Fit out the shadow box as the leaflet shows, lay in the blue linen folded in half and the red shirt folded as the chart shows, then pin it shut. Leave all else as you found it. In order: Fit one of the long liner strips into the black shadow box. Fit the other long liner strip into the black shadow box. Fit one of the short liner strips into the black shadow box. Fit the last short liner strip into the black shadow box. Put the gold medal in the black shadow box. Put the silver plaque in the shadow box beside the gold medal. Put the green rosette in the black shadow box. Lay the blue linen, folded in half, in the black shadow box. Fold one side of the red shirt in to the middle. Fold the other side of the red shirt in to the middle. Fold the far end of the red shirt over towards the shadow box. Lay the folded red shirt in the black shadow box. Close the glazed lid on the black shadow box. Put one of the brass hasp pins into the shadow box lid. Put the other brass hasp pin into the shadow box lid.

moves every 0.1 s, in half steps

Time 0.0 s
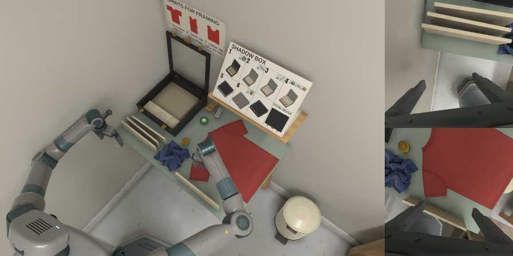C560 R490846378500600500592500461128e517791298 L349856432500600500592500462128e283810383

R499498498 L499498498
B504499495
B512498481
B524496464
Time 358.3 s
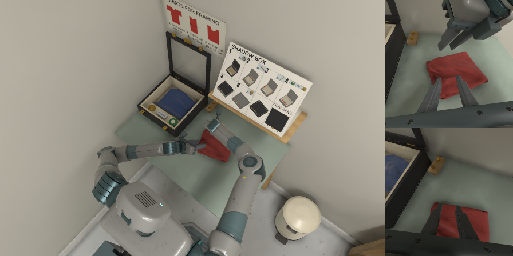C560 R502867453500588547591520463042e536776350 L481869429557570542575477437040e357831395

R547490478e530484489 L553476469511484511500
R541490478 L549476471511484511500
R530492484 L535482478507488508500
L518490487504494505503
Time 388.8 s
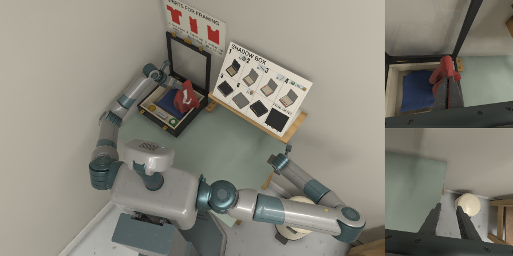C560 R585854380521594527578500438042e607760292 L454830504548585522574474438004e362806436

L518496480496500495500
L522498479495500493500
L523496476495500493500
L525496476495502493500
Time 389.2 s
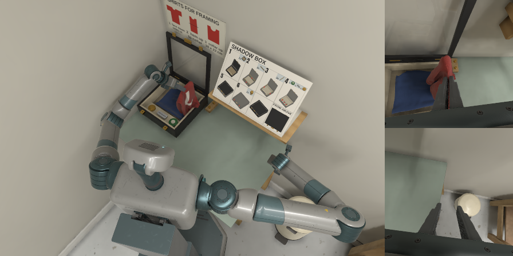C560 R585854380521594527578500438042e607760292 L458830500551584520573470439004e364807436

L525496476495502493500
L524496474495500493500
L524496474495500493500
L523496476495500493500
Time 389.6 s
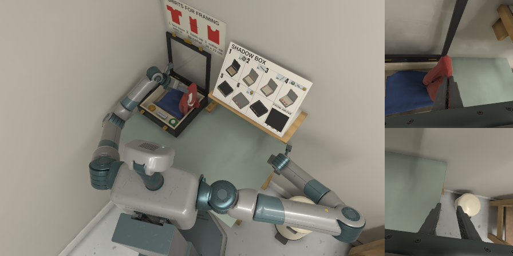C560 R585854380521594527578500438042e607760292 L462830496554582518572466440004e365809435

L522496479493500494500
L518496480495500493500
L515498484496500495500
L510498486
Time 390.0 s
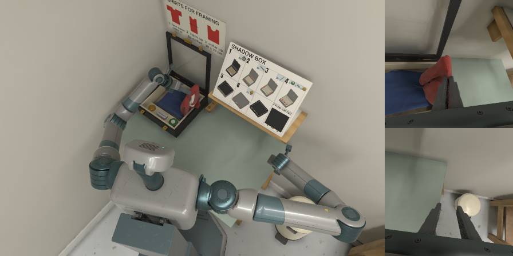C560 R585854380521594527578500438042e607760292 L466830493556581515571462441004e367810435

hold
L500498494499500498500
hold
hold
L497498499
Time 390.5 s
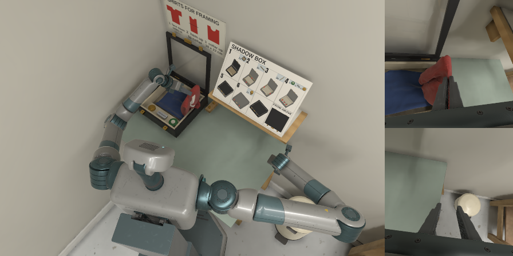C560 R585854380521594527578500438042e607760292 L467830492557581515571461441004e367811434

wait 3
L493502503
L486506508
L479512512501500502500
L478512515
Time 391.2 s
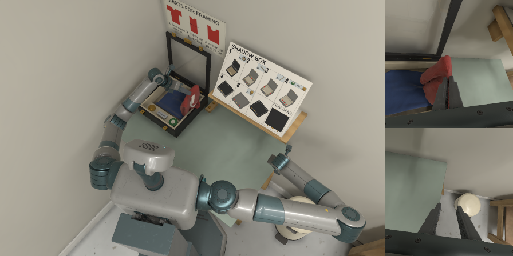C560 R585854380521594527578500438042e607760292 L465831494557581515571461441004e367811434

L476512516503500503500
L474510516
L471508520503500501500
L468506523503500501500
